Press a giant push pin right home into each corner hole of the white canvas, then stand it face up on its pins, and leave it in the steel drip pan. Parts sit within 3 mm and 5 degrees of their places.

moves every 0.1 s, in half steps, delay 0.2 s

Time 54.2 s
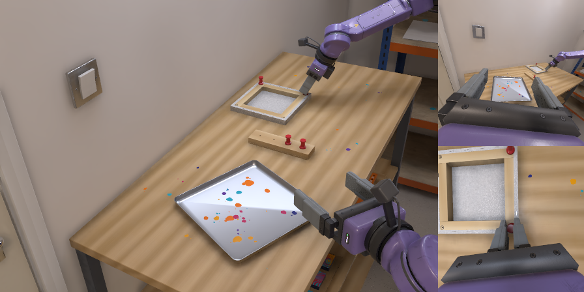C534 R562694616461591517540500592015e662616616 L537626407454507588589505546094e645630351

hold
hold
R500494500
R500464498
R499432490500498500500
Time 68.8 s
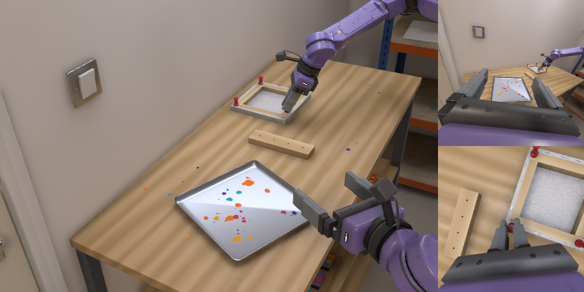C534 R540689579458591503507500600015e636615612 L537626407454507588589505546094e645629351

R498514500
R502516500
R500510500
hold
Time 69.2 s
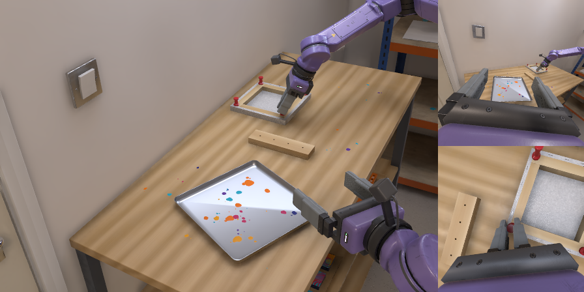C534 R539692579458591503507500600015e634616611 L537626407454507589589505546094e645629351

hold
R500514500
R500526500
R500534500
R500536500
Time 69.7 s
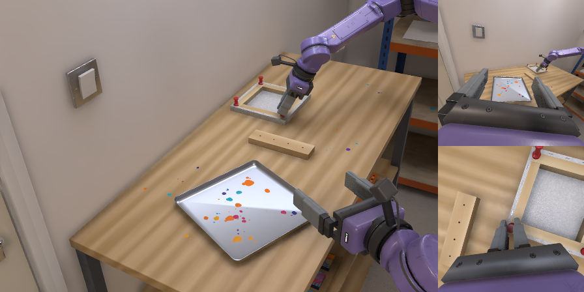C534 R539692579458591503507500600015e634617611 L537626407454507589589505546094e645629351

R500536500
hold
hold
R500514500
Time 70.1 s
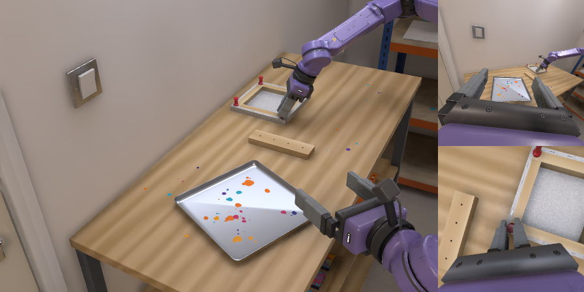C534 R539694579456590503507500600015e634617611 L538626407454506589589505546094e645629351

R500504500
R500500500
R500500500500500498514
hold
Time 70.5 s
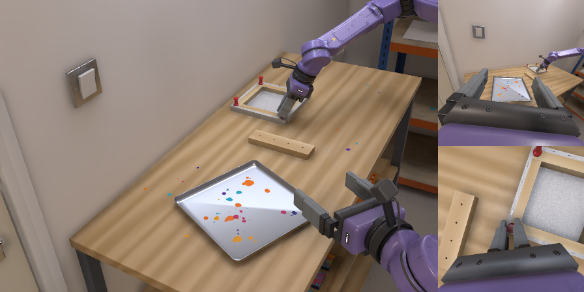C534 R539694579458591503507500600015e634617611 L537626407454507588589505546094e645629351

hold
hold
R500496502
R501468504500502500500
R501440510500508500505
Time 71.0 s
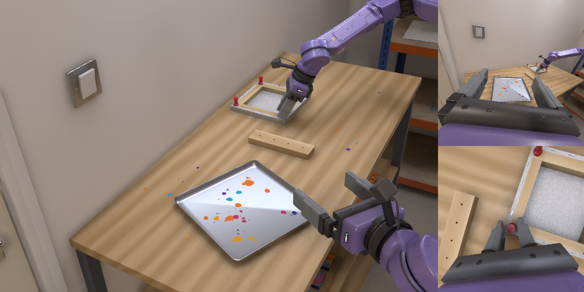C534 R539694579458591503507500600029e634617611 L537626407454507589589505546094e645629351

R505428538500516500500
R512442569500522500511
R514468599500528500500
R516490613500532500506
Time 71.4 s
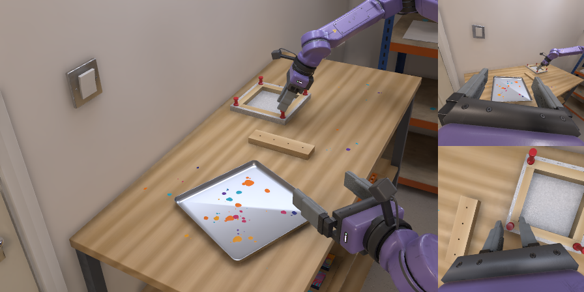C534 R539684583458591506513500599040e638613613 L537626407454507589589505546094e645629351

R515502619500534500500
R517506619500536500506
R517506617500534500500
R518504611502532500503
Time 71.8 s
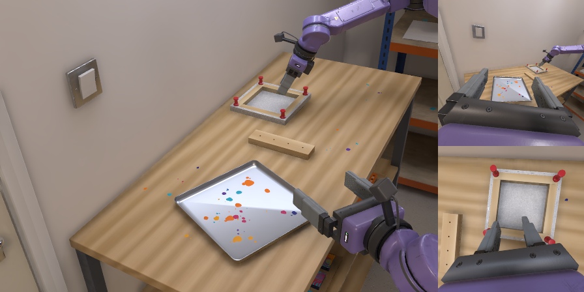C534 R542682603460591513532500595052e645613614 L537626408454507589589505546094e645629351

R515504595502528500500
R512502571500522500500
R506502540
hold
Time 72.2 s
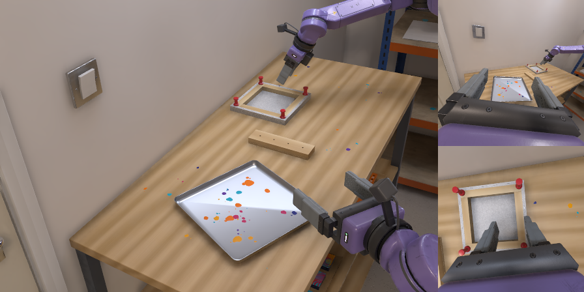C534 R546683622463591521550500587055e648614615 L537626408454507589589505546094e645629351

hold
R500500500502500500500
R500500500
hold
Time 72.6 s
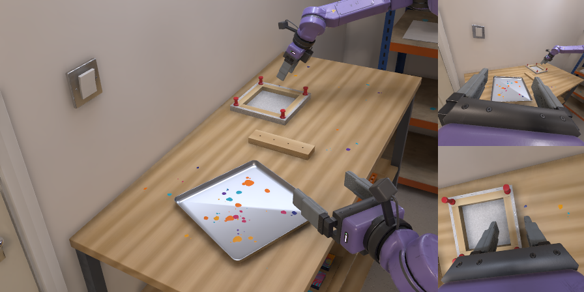C534 R546683626464591522553501585055e648614615 L537626407454507589589505546094e645629351

R500502500
R498522500
R496544503
R492560503e481518495
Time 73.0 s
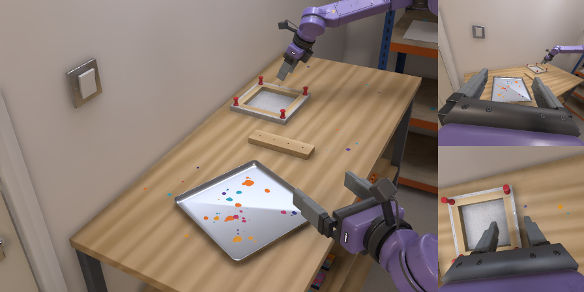C534 R546683626464591523553500585055e647614615 L537626408454507589589505546094e645629351

R491562505e481518495 L499500504502500498460
R493558505e481518495 L499496524507506493460
R493546505e481514495 L499492549516510484463
R496528503500502500500 L498492569523514477500
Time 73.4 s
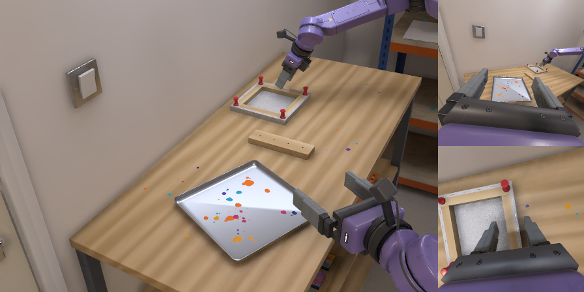C534 R545693627464591523553500585055e643617614 L537626408454507589589504546073e645629351

R498512500500502500460 L497496577526514472500
R500502500500500500460 L497500577526514470500
R500496500500498500460 L497502575524514468500
R500474500500494500471 L497506575524512466500
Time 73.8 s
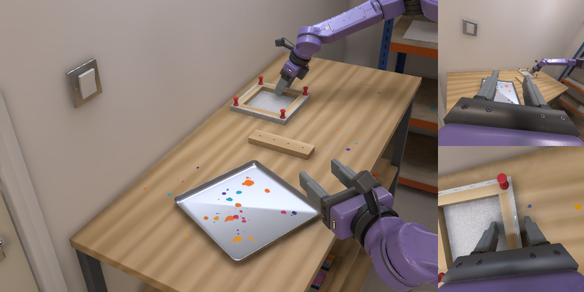C534 R544698627465591523554500584038e642618613 L536625420462500593592485537052e638626350

R497444496500490500500 L496510573521512465500
R493414481500484500500 L496516571521510465500
R486398460498480500500 L496518569519508463500
R476408431498474500500 L496522569519508463500
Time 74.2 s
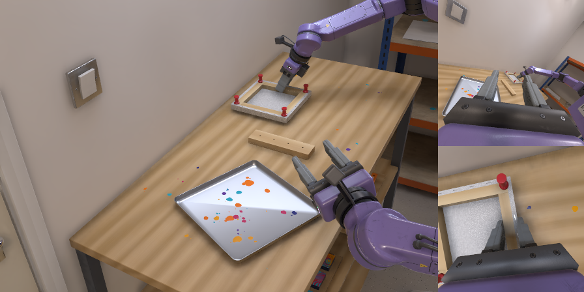C534 R544693627464591522550499587029e644616614 L536626434470494595588461526052e629621350

R467428408498472500500 L495524567517508461500
R460454389500468500500 L493530568517506461500
R457468381500468500500 L493532568515506462500
R459474379498468502500 L495538567514504460500
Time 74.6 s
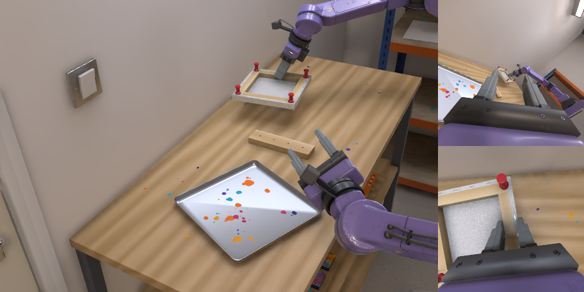C534 R539677614461591515535500594029e642612614 L535630447473490596577438516052e618614352

R459474379498468502500 L495538567512504460500
R459474379498468500500e447496479 L495542567512504460500
R459474379498468500500 L493544568510504458500
R459476379498468500500 L493550566508502458500
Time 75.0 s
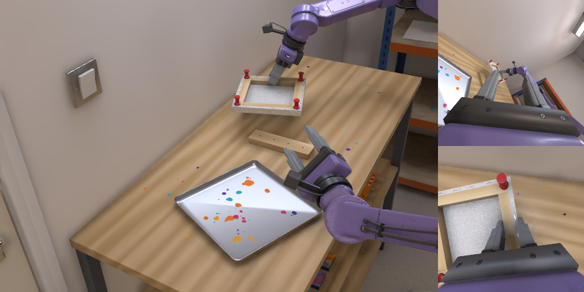C534 R531673592458591507516499599029e633610610 L534637459473489596559420507052e606609357

R459476379498468500500 L493552566506502459500
R460474378498468500500 L495556565506500459500
R460474378498468500500 L493560568506500457500
R461474380498470502500 L493566568504500457500
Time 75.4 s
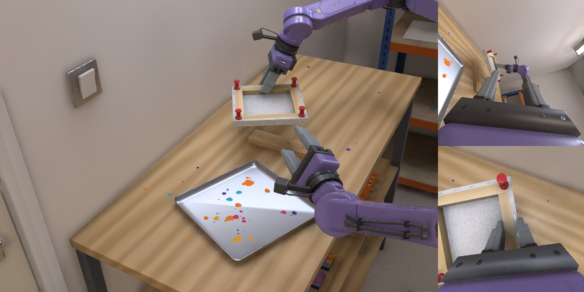C534 R523668570458591499495500600029e621609604 L533646471473491596537407502052e594609365

R461474384498470502500 L493566568502498457500
R468478402498474500500 L494560557501498464500
R477482424498480500500 L496550545500498472500
R488490457500488500500 L500530526500498484500
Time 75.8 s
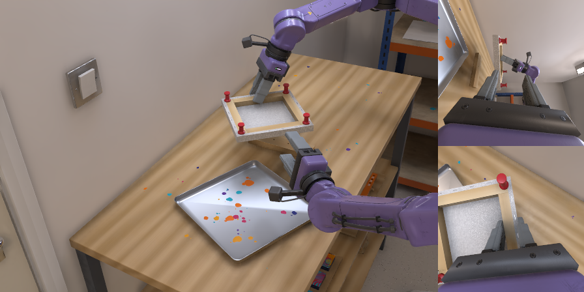C534 R516664549459591490476500597029e610607595 L532658484471497596510401500052e584613374

R495494480 L502512512499498492500
hold
hold
L500500498
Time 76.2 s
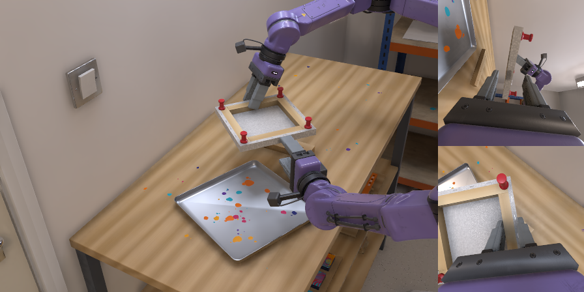C534 R513663541460591488469499595029e606606592 L531663489470500595500400500052e582614377

R500498502498500500500 L498500502
L492500517
L489500538
R502500500 L483500553
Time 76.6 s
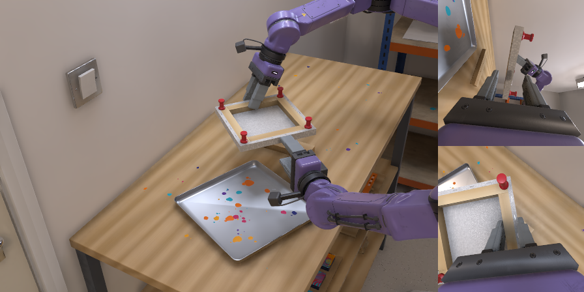C534 R513662541460591487469500595029e607606592 L531663489470500595500400500052e582614378

L482500559
L482500555
L484502547502498500500
L490500530
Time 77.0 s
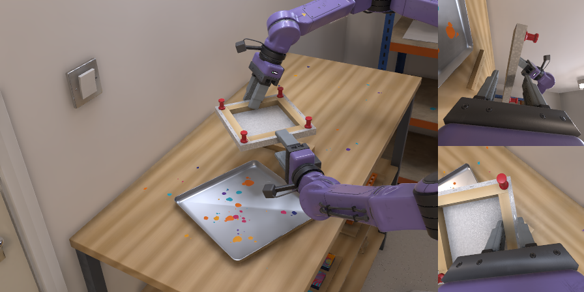C534 R513663541460591487469500595029e607606592 L528663498470500595500400500052e577617385

hold
hold
hold
L502498498500500500460
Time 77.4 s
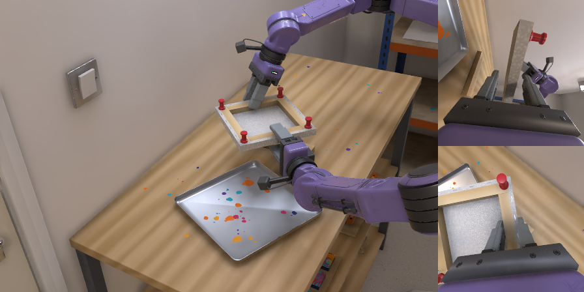C534 R513663541460591487469500595029e607606592 L527664503469499595500400499052e575618388

L500498500500500500460
L500498500500500500465
L500500500
hold
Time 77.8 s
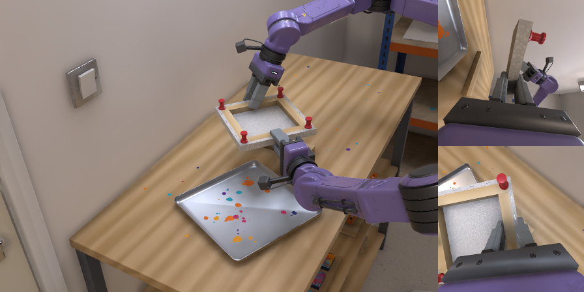C534 R513663541460591487469500595029e607606592 L527663503469499595500400499017e575618388

hold
R500498500500500500529
hold
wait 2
R502482500
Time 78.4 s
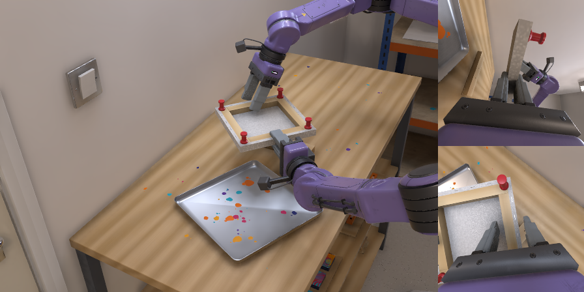C534 R513662541460591487469500595058e607606592 L527664503469500595499400500018e575618388

R500446500
R508412501498504502500 L500498500496500515500
R524394501498508502500 L502498500487500538500
R549398501499516506500e534464525 L502498500476500570500
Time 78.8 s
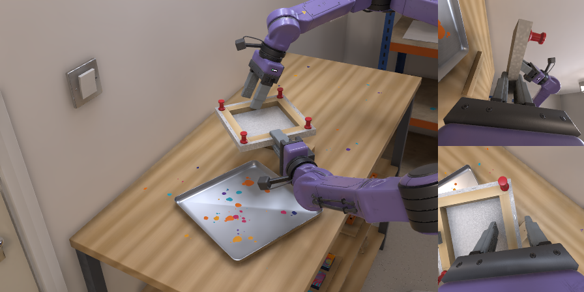C534 R513657542460591487469500595058e607603592 L526664503469500595500400500018e575618388

R571410502499524508500 L502496500467500598500
R577430505497528510500 L502498500464500614500e498498502
R569446504497526510500 L500498500461500623500
R549466503499518506500 L500500500459500623500
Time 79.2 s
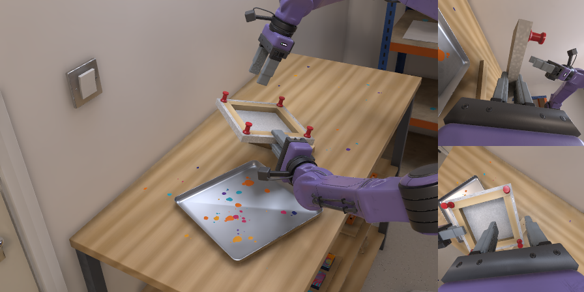C534 R522639542454589491480500598058e615597598 L527664503469501595544411515018e575618388

R524484501 L500498500459500623500
L500500500459500623500
L500500500461500623500
R500502500500500500500 L500500500459500623500
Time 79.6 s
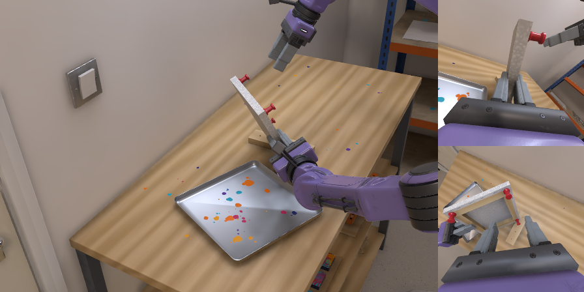C534 R530633542450587495490500600058e619595600 L527663503469501595592473530017e575618388

L502498500459500623500
L502496500459500625500
L502498500459500625500e500498500
L495500482460498605500
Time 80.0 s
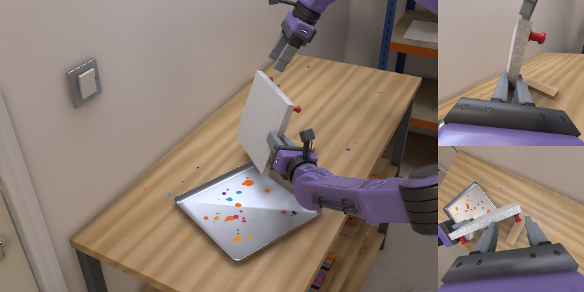C534 R530634542450587495490500600058e619595601 L527664503469501595581552526017e575618387

L490502455463494568500
L482504428467488537500
L482504416469486523500
L482506414470484518500
